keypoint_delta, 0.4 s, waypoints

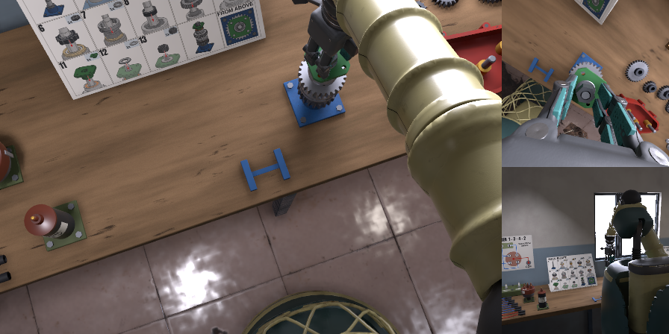R 125 840 359, 0 100 0, 78 0 63, 39. Base. Camera 1822, 0 98 20, 100 0 0

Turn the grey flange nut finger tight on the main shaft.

R500500500502500489498501507 B500500500
